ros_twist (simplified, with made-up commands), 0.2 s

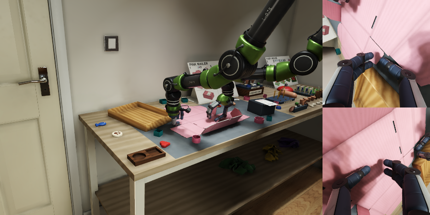R 548 0 828, 19 47 -86, 33 80 51, 30, tips 0 -22 144, 12 25 147, -12 24 147. L 621 184 827, 35 -59 -73, -37 63 -68, 13, tips 0 16 146, 12 -14 146, -12 -14 146. Base. Camera -257 910 1277, 78 -54 -32, -56 -83 3

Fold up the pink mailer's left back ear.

right_twist: {linear: {x: 0.000, y: 0.000, z: 0.000}, angular: {x: 0.00, y: 0.00, z: 0.00}}
right_gripper: {position: 0.034}
right_thumb: {thumb_x: 0.000, thumb_y: -0.006, thumb_z: 0.003}
right_index: {index_x: 0.000, index_y: 0.000, index_z: 0.000}
right_middle: {middle_x: 0.000, middle_y: 0.000, middle_z: 0.000}
left_twist: {linear: {x: 0.002, y: -0.017, z: -0.008}, angular: {x: 0.00, y: 0.00, z: 0.00}}
left_gripper: {position: 0.013}
left_thumb: {thumb_x: 0.000, thumb_y: 0.000, thumb_z: 0.000}
left_index: {index_x: 0.000, index_y: 0.000, index_z: 0.000}
left_middle: {middle_x: 0.000, middle_y: 0.000, middle_z: 0.000}
cmd_vel: {linear: {x: -0.001, y: 0.000}, angular: {z: 0.00}}
